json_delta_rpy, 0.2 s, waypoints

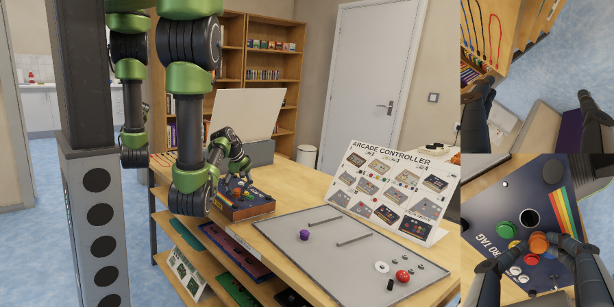R 413 19 886, 6 15 -99, -92 40 1, 25, tips 0 -21 145, 12 21 146, -12 21 147. L 166 595 941, 16 53 -83, -85 -36 -39, 126, tips 0 75 145, 12 -74 147, -12 -74 147. Base. Camera -236 -837 1366, 55 78 -29, 82 -57 4

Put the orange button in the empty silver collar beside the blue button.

{"right": {"position": {"x": 0.9, "y": 2.4, "z": -2.2}, "rotation": {"roll": -7.1, "pitch": 2.9, "yaw": -0.2}, "grip": 0.09, "thumb": {"thumb_x": 0.0, "thumb_y": 9.7, "thumb_z": -3.6}, "index": {"index_x": 0.0, "index_y": -8.1, "index_z": -1.9}, "middle": {"middle_x": 0.0, "middle_y": -9.3, "middle_z": -2.8}}, "left": {"position": {"x": -0.2, "y": -0.2, "z": 0.2}}, "base": {"forward": 0.1, "left": 0.0, "turn_left": 0.0}}
